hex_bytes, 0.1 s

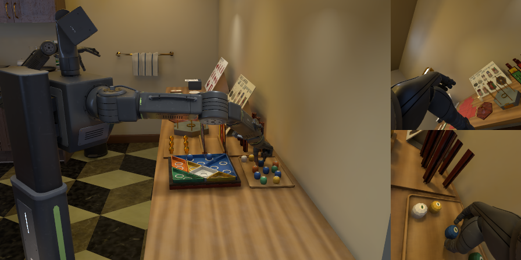R 272 579 1357, 3 100 4, 70 -5 71, 23, tips 12 15 104, 13 64 106, 5 37 62, -8 33 55, -18 32 50. L -510 209 1728, 57 76 30, -67 64 -36, 81, tips 13 10 103, 18 -89 104, 3 -90 105, -11 -90 102, -24 -88 86. Base. Camera 606, 0 31 95, 100 0 0

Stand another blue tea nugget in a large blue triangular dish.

800800800800800800CFF8008008008017EC800800800800800800800800800800800800800800800800000800800800800800800800800800800800800800800800800800800
